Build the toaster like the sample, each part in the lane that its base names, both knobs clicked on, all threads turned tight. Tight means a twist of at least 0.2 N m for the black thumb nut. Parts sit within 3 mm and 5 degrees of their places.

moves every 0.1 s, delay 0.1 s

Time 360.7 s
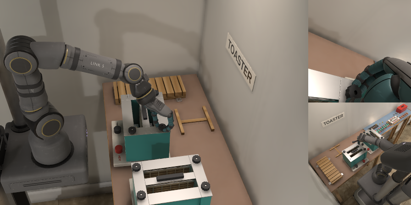C541 R511711465499600500581501441018t513524604i519555605m504554605e419638460

R501500500499573499500i499492498m500496499
R500500500499573500500t502516496i499492498m500496499e553516541
R500499500499574500500t503519494i499490497m500495498
R500499500500572500500
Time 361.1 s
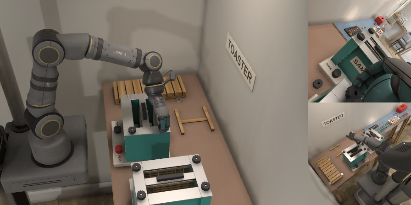C541 R511711464500600500510500400018t512523604i519554605m504553605e436643474

R500500500500554500500t503517494i499491497
R500500500500531500500t503516495
Rm500496499
R500499500t503518495i499490497m500495499
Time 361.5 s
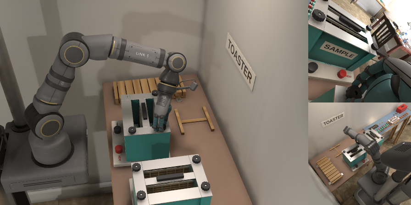C541 R511712465500600499453499412018t513524604i518554605m503553605e446648479

Rt503519494i499489497
Rm501495498
R500499500501499500500t502511497i499493498m501497499
R500499500501498500500t500502500i500499500m500499500
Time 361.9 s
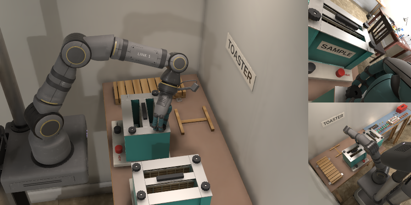C541 R511711465500600499452499412018t513524604i519555605m503553605e446649479

R500499500501495500500t500499500i500501500m500501500
R500499500501492500500t500499500i500502500m499502500
R500499500501481500500t500499500i500502500m500503500
R500498500501462500500t500498500i500503500m500503500
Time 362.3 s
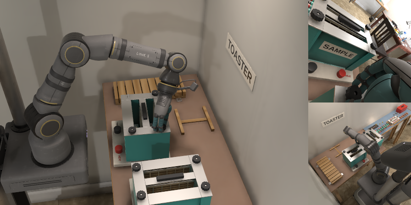C541 R511711465500600500460500408022t513521605i519557605m503555605e444647478

R500497500500442500500t500494500i500505500m500507500
R500497500500430500500m500506500
R500498500500426500500t500497500i499503500
R500499500501426500500
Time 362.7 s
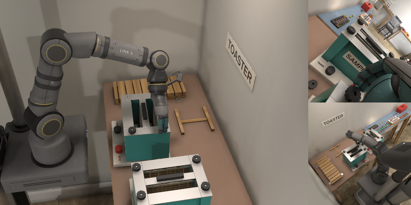C541 R511711464499600500531500405033t513516605i518561605m503562605e429640469

R500500500501426500500
R500500500501426500500
R500500500500427500500e466503462
R501499500500431499500
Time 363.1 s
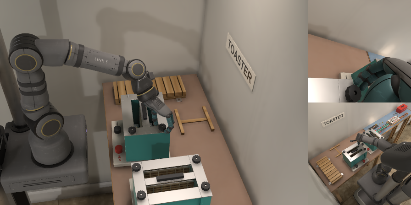C541 R511711465498600500593502462033t513516605i518562605m503562605e414638455

R501498499500435499500
R502497498500434499500e504518434
R502498498500430499500
R502502498501427500500
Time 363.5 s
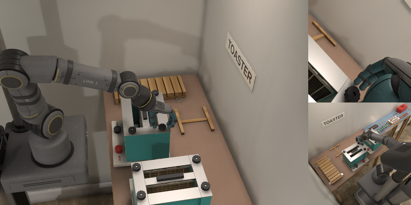C541 R511709465500600499593500538033t513516605i518562605m503562605e414644435

R501505499500425501500
R501505500500425501500
R501503500500425500500
R501503500500425500500
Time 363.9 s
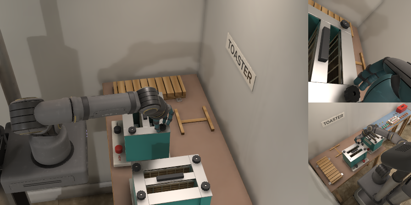C541 R511710464500600500531500595033t513516605i518562605m503562605e432662413

R501503500500428500500
R500503501500447501500
R500501500500471501500
hold
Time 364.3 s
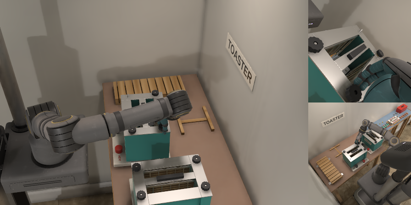C541 R512712464499600500465499594033t513516605i518562605m503562605e451673415

hold
hold
hold
R500499501500501499500t500507500i500495500m501495500
R500499501500503499500
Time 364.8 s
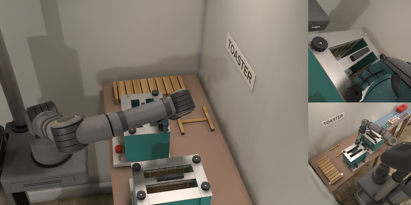C541 R511711464499600500463500593031t513517605i518561605m503561605e451673416

R500499501500504499500i500495500m500495500
R501499501500504499500t500504500i500495500m500495500
R500500501500503500500t500505498i500497499m500499499
R500500501500505500500t501513497i500493498m500497499
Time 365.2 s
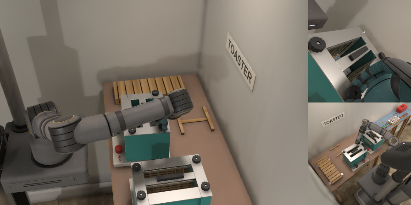C541 R511711465500600500467500595021t513522605i518556606m504555605e450672415

R500500500500510500500t502519493i499489496m500496498
R500499500500518500500t502519494
R500499501500535500500t503519494i499488497m500495499
R501499501500553500500
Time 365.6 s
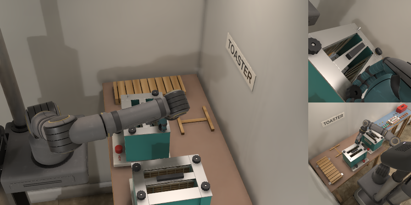C541 R511711464500600500486500599019t512524604i517556605m503555604e444670413

R500499501500566500500
R500499500500571499500
R500499500501572499500
R501498500501572499500t503517495i500489497m500496498e449444567
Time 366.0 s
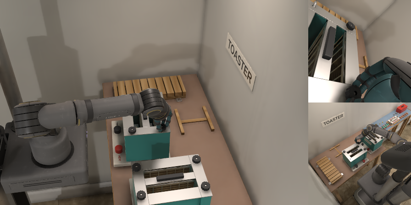C541 R511711464500600499561501580018t512524604i517556606m503554605e424655419

R501498500501571499500t502515495i500490496m500497498
R501499500501569499500t502513496i500491497
R501501501501566500500t502512496e488475576
R501502501501564500500t503514496i499490497
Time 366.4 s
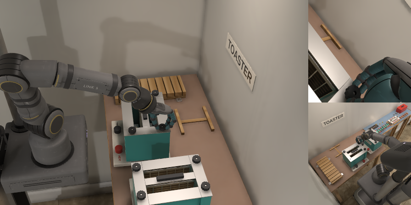C541 R511711465500600499599500511019t512524604i518556605m503555605e412640446

R501501500501565500500t503517494i499488496m501496498
R501500500500569499500t504517494m501495498
R501499500500572499500i499487496
R502499500499573499500m500495499
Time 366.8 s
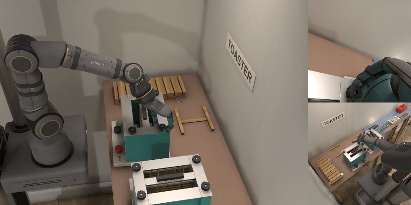C541 R511712465499600500579501438018t511525604i518556605m504555604e418638460

R501499499499573499500t504517495
R501499500499573500500
R501499500500574500500
R501499500500574500500
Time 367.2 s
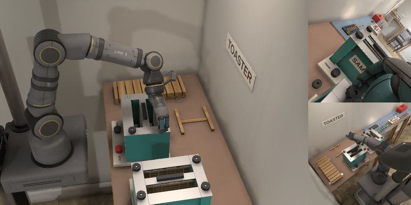C541 R511712465500600500505500400018t512524604i518555605m503554604e435642471

R500499500500561500500e543523523
R500499500500537500500
R500499500500516500500
hold
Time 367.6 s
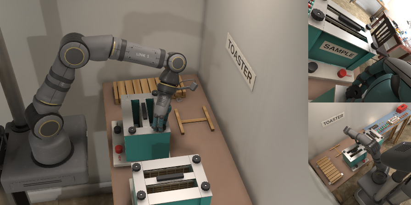C541 R511712465501600500454500411018t512524604i518555605m503554604e445648477

Rt505519494m501497499
hold
Rt503514496i499491497m500498499
R501498500500498500500t501505499i500497499m500499500
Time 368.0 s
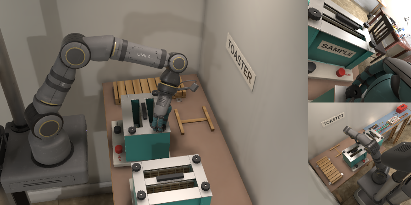C541 R511712465500600499453500412018t513524604i518555605m504554604e446648478

R501498500500496500500t499500500i500501500m499500500
R500498500500493500500t499499500i500501500m500501500
R500498500501487500500t500498500i500502500m500502500
R500497500501468500500t500498500i500502500m500503500
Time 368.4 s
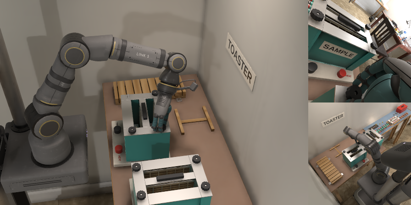C541 R511712465500600499459499409022t512522604i518557605m503555604e444647477

R500496500500448500500t500494500i500505500m500506500
R500497500500433500500i500505500m500505501
R500498500500427500500t501496500i500503500m500504501
R500499499500426500500
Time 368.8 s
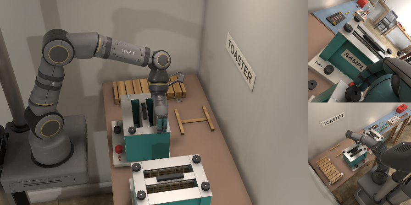C541 R511711465500600500525500403032t512517604i518562605m503561605e430640469

R500499500500426500500
R500499500500427500500
R500499500500428500500
R501499500500432499500
